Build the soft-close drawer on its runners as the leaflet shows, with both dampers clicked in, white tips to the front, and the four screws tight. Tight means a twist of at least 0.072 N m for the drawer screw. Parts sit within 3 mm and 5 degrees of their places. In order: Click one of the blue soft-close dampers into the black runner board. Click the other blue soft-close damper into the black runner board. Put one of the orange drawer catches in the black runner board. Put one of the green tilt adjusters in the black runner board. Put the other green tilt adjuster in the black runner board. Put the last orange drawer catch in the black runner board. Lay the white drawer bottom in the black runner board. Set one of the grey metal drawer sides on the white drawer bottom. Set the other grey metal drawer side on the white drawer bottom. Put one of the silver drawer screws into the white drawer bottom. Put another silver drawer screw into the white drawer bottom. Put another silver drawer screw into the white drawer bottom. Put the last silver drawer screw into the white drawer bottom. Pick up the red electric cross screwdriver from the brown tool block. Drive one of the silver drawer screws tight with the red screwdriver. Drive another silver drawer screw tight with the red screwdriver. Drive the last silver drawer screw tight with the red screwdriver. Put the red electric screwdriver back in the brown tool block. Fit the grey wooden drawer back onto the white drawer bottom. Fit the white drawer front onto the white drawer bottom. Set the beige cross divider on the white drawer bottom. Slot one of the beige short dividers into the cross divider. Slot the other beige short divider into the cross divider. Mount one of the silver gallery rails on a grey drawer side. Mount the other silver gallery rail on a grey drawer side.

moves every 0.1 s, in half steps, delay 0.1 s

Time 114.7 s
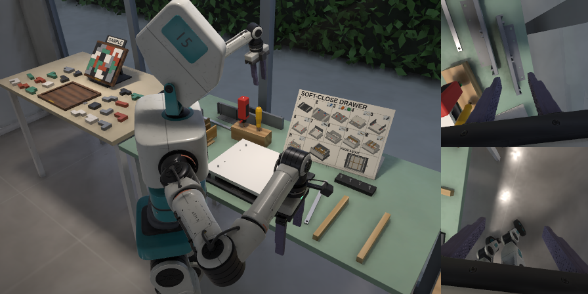C534 R537708439500600500448500415111e491662384 L537704693512598514567482572051e468662647

L506608513504494498500
L503606502
L500596500
L501574498
L500548500
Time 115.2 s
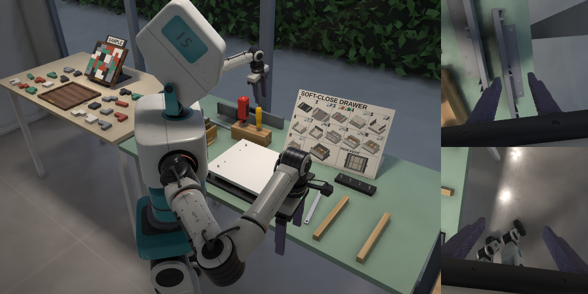C534 R537708439500600500448500415111e491662384 L539732697513598516561479576051e466673647

L500522500
hold
hold
L501512498
L501526498
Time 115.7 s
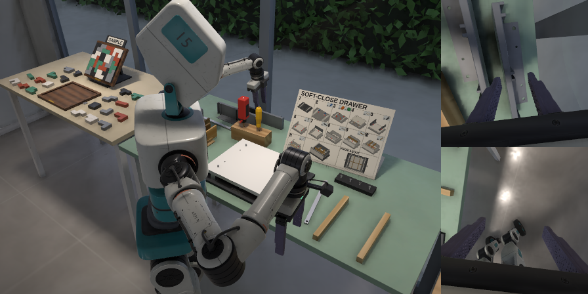C534 R537708439500600500448500415111e491662384 L539738697513598516561479576051e466675647

L501536498
L502540501e501504498
L500542500e501508498
L500538500
L500536500
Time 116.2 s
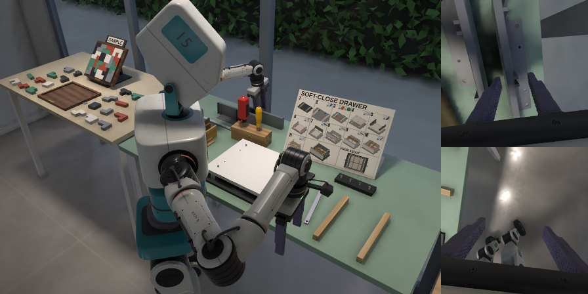C534 R537708439500600500448500415111e491663384 L539748697513598516561479576051e466678647

L500528500
L500514500
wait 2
L500500500500500500460
L500500500500500500460
L500500500500500500460
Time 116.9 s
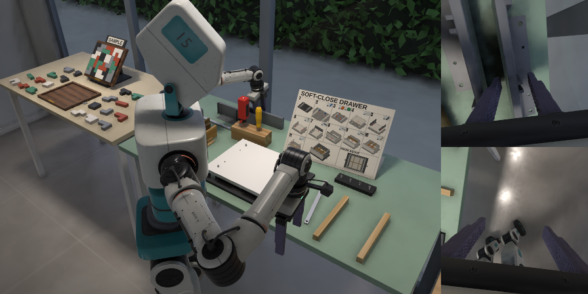C534 R537708439500600500448500415111e491663384 L539754697513598516561479576051e467680646

hold
L500500500500500500468
hold
hold
hold
